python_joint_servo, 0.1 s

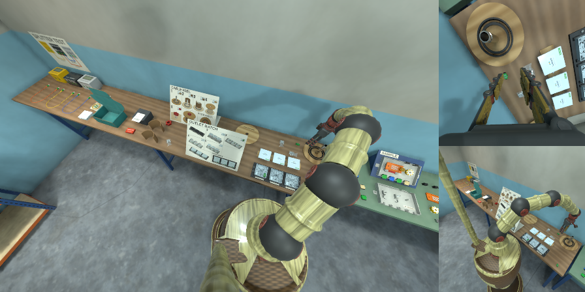R joints 39 45 34 50 4 51 -90, 614 -453 994, 3 4 -100, -75 66 1, 42. Torso joints 408. Base. Camera 46 186 1883, 50 2 -87, 3 -100 0
arm.servo_j([0.679, 0.778, 0.597, 0.869, 0.061, 0.897, -1.568])
arm.gripper.move(0.042)
torso.move(0.408)
base.move(0.000, 0.000, 0.000)

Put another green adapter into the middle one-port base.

arm.servo_j([0.621, 0.910, 0.511, 0.747, 0.019, 0.963, -1.692])
